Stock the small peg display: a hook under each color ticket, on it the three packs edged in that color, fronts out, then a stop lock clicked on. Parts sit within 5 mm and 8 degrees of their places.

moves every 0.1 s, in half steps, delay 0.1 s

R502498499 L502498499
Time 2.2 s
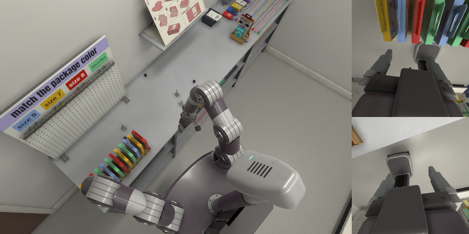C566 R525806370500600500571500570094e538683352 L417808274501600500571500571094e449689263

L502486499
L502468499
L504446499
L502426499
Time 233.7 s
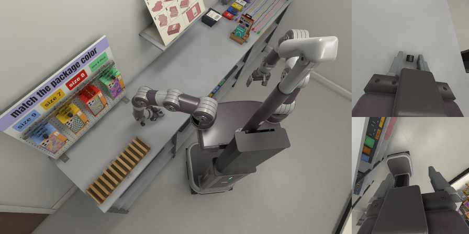C566 R639806446500600500599500511094e638683423 L485857415557571542559500419040e468748385

L501498498500500500460
hold
hold
hold
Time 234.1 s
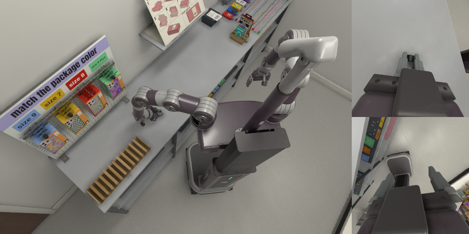C566 R638806446500600500599500511094e638683423 L485857415557571541559500419019e468749385

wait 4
L504498499
hold
hold
hold
L502476499
L498452499500496500500
L479426491498484499500
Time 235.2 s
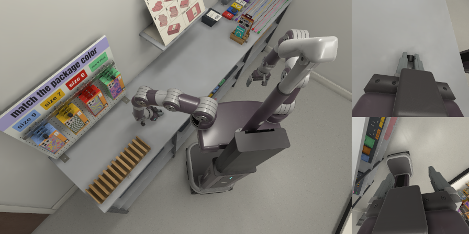C566 R638806446500600500599500511094e638683423 L485855415557571542559500419019e468747385

L456410483498470499500
L435404476497458497500
L422406473497448497500
L417410471497444497500
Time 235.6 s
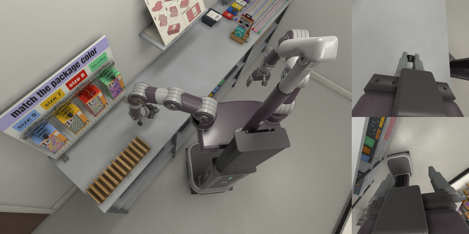C566 R639806446500600500599500511094e638683423 L476838412548572551575498433019e466729378

L417410469497444497500
L416408467498444499500
L416408465498442501500
L415408463498442501500
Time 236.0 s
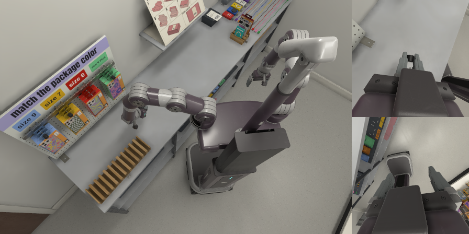C566 R638806445500600500599500511094e638683423 L457818405524573565595495470019e468711366

L417408462498444501500
L419408462500444500500
L419408460501442502500
L421406459503442503500
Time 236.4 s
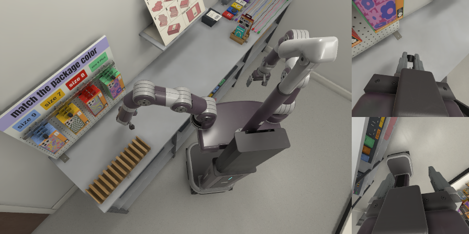C566 R638806445500600500599500511094e638683423 L439798397494574567599495514019e476694359

L422406457504442505500
L423404454504442505500
L426406456504442505500
L430416465502450508500
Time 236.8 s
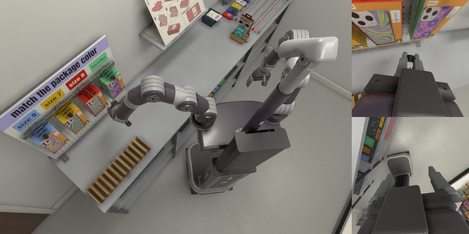C566 R639806445500600500599500511094e638683423 L421778387463572559583497555019e485682357

L440430477502460506500
L453450496501476504500
L466472513
L479486514501498502500
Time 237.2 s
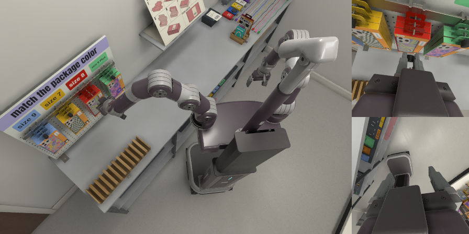C566 R639806445500600500599500511094e638683423 L408763382445570546563499577019e491676359

L490494509
hold
hold
L504496499
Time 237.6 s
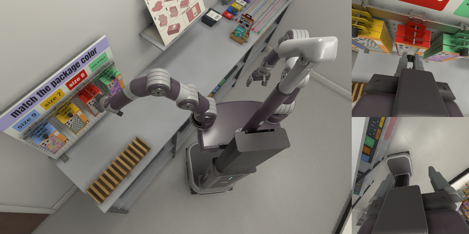C566 R638806445500600500599500511094e638683423 L404762385444569546562499578019e490677360

hold
hold
hold
hold
L496494507
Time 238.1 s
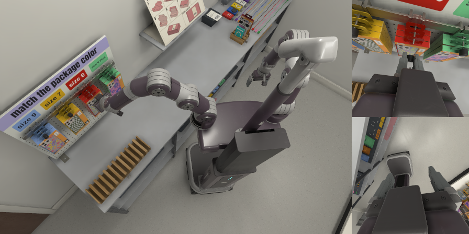C566 R638806445500600500599500511094e638683423 L404762385444569546563499578019e490677360

L488488516501500502500
L484488517
L486490516
L489492511
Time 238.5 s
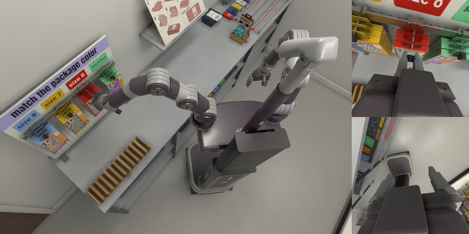C566 R638806445500600500599500511094e638683423 L401760387444569546563499578019e489677361

L492494508
L493496506
L493496506
hold
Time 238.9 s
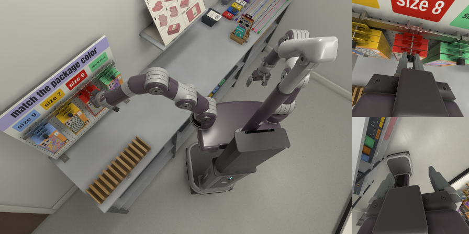C566 R638806445500600500599500511094e638683423 L399760390444569546563499578019e488678363

hold
L502498499
hold
hold
L495498505
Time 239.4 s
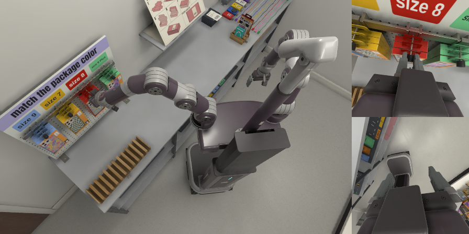C566 R639806445500600500599500511094e638683423 L398760390444569546563499578019e487679363

L489500511
L485502514
L483502515
L483504515501500502500
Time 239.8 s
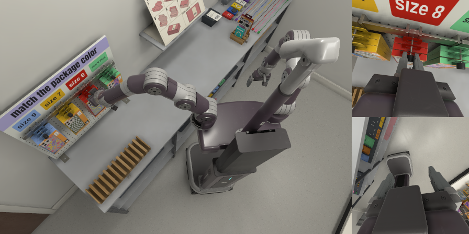C566 R639806445500600500599500511094e638683423 L397760391444569545562499578019e486680364

hold
L490502509
L497498503
hold
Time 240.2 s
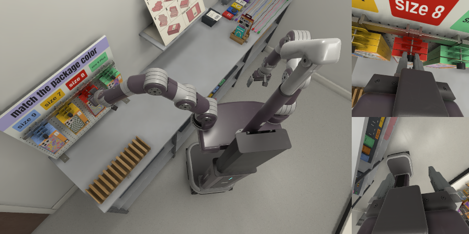C566 R639806445500600500599500511094e638683422 L397760391444569545562500578019e486680364

hold
hold
L500498500
L505498496
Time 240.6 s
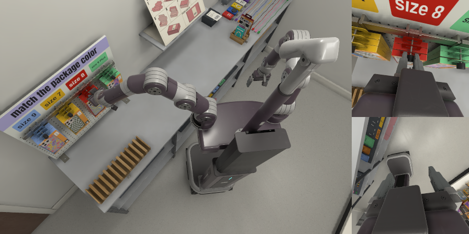C566 R639806445500600500599500511094e638683423 L397760391444569545563500578019e486680364

hold
hold
hold
L497500505
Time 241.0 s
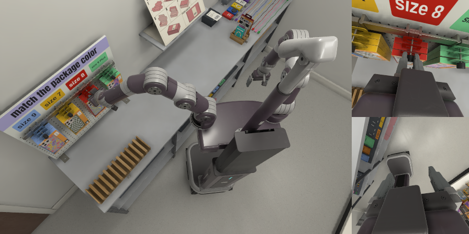C566 R638806445500600500599500511094e638683423 L397760391443569546563500578019e487679363

L489502511
L485502512
L481504515
L479504516
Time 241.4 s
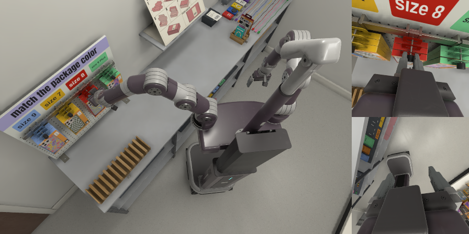C566 R639806445500600501599500511094e638683423 L397760391444569545563500578019e486680364

hold
hold
L483504515
L490502509
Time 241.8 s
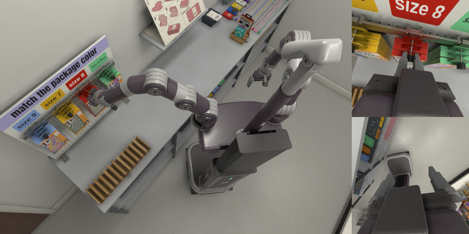C566 R639806445500600501599500511094e638683423 L396760391444570545562500578019e485681364

L497498503
L499498502
hold
hold
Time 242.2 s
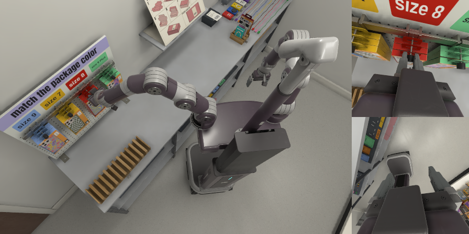C566 R639806445500600500599500511094e638683423 L397760391444569545562500578019e487680364

L501498502
L502498499501500502521
hold
L502498499500500500500
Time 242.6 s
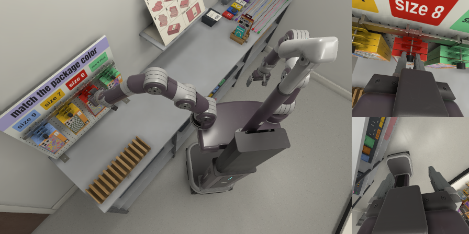C566 R638806445500600500599500511094e638683423 L397760391443569545562500578038e487679364

hold
L505498496502500501500
L511498493506500507500
L514498490512500515500
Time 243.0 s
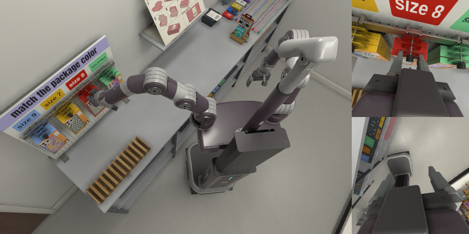C566 R638806445500600500599500511094e638683423 L397760391443568546562500578040e487679363

L512498492521502525500
L507498496528500534500
L503496495531498539500
L504498493532500541500
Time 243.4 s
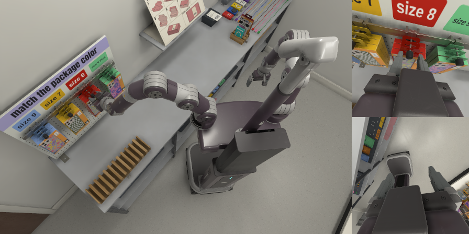C566 R639806445500600500599500511094e638683423 L399760390431546556563499578040e486681360

L506498492531500539500
L508496492531500537500
L509496494526500534500
L509498495522500527500
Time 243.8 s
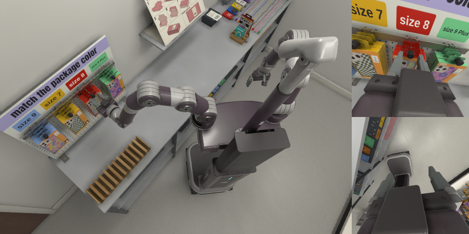C566 R638806445500600500599500511094e638683423 L400760388422512562562500578040e480691356

L508498498515500517500
L506498498508500508500
hold
L502498501501502502500
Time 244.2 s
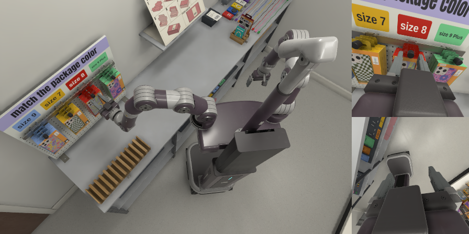C566 R638806445500600500599500511094e638683423 L401760388422498562562500579040e476698355

hold
L502498499
hold
hold
L493496506
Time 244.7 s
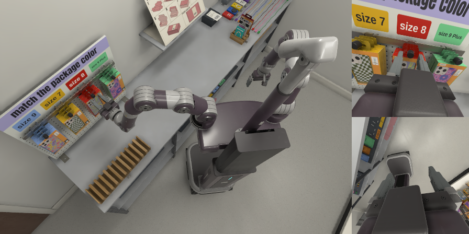C566 R638806445500600500599500511094e638683423 L400760388422497563563500578040e475699355

L485496514499500498500
L485498514
L491498511
L497498505
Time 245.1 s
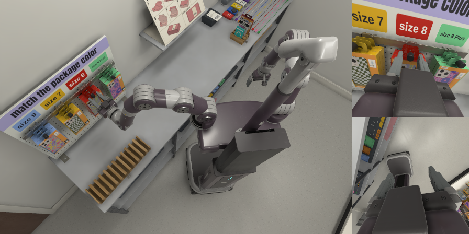C566 R638806445500600500599500511094e638683423 L397760391422498563563500578040e475699356

hold
L503496497502500499460
hold
L502498499500500500500
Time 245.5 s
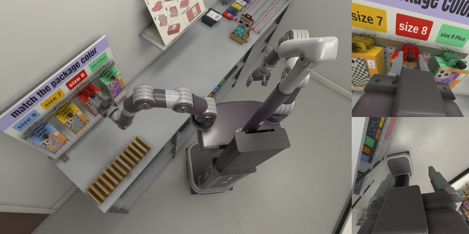C566 R639806445500600500599500511094e638683423 L397760391422498563563499578023e474699357

hold
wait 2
L497498503
L492498508
L483498515
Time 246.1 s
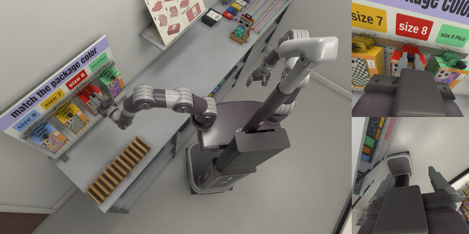C566 R639806445500600500599500511094e638683423 L397760391422498563563499578019e474699357

L477498521
L477498521
hold
hold
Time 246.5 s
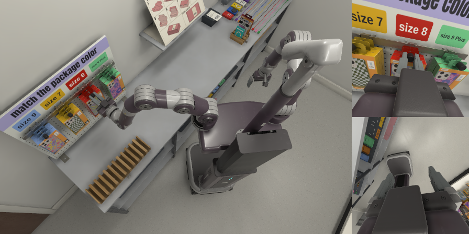C566 R640806445500600501599500511094e638683422 L397759391422498563563499578019e474700358

L480500518
L488502509
L495502504
L497502503
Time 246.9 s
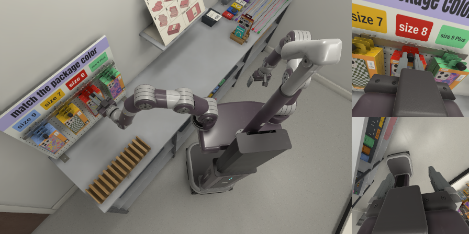C566 R639806445500600500599500511094e638683423 L397759391422498563563499578019e474700358

L497500505
hold
hold
L501500502
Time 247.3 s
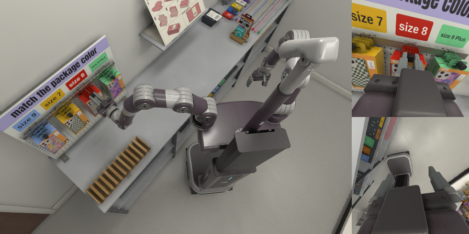C566 R639806445500600500599500511094e638683423 L397759391422498562563499578019e474700357

L505500496
hold
hold
hold
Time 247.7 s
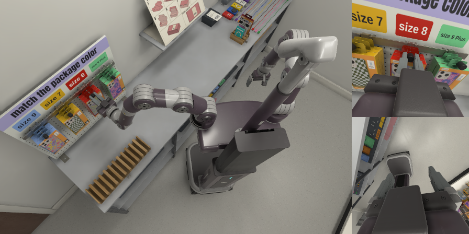C566 R638806446500600500599500511094e638683423 L397760391422497563563499578019e474699357

L507498496499500498525
hold
hold
hold
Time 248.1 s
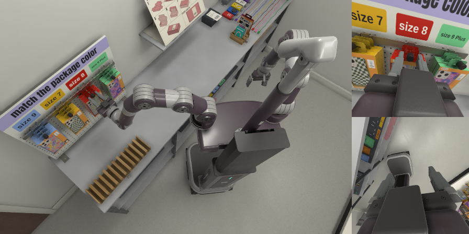C566 R638806445500600500599500511094e638683423 L397760391422498562562499578044e475699357

L512498491
L529498478
L543498466
L549498460
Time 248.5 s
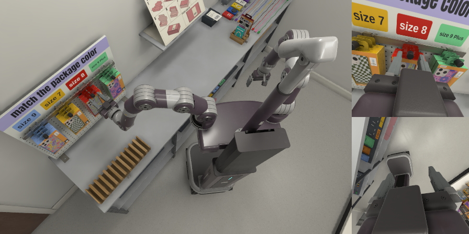C566 R638806445500600500599500511094e638683423 L400760389422499562562499578044e476698355

L543496466
L527498478
L514498490
hold
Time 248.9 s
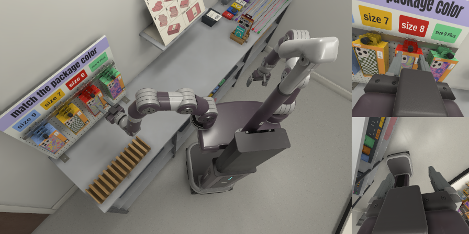C566 R639806445500600500599500511094e638683423 L409759382422498562562499578044e478696350

hold
hold
hold
hold
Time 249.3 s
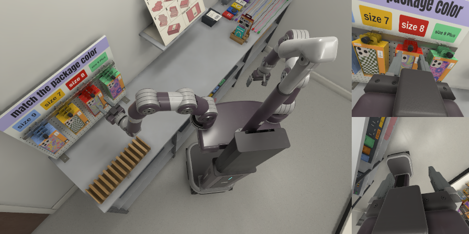C566 R638806445500600500599500511094e638683423 L409760382422498563563499578044e478696350

hold
hold
hold
hold
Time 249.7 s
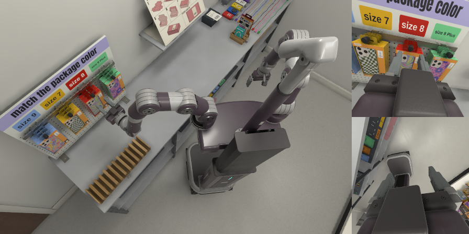C566 R638806445500600500599500511094e638683423 L409760381422498563563499578044e478696350

hold
hold
hold
hold
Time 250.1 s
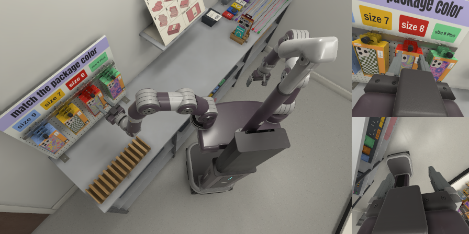C566 R638806445500600500599500511094e638683423 L409760381422498563563499578044e478696350

done
